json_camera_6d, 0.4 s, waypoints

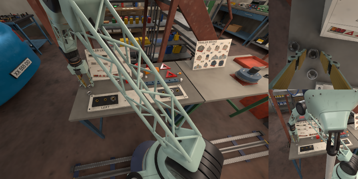R -445 -51 873, 0 63 78, 99 -12 10, 57. Base. Camera 675, 0 -63 -77
{"arm": {"position": [-0.445, -0.051, 0.873], "rotation": [-0.158, -0.766, 0.624, 0.987, -0.121, 0.101], "gripper": 0.057}, "base": [0.000, 0.000, 0.000]}

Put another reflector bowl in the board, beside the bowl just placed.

{"arm": {"position": [-0.446, -0.050, 0.874], "rotation": [-0.155, -0.765, 0.624, 0.988, -0.118, 0.101], "gripper": 0.036}, "base": [0.000, 0.000, 0.000]}
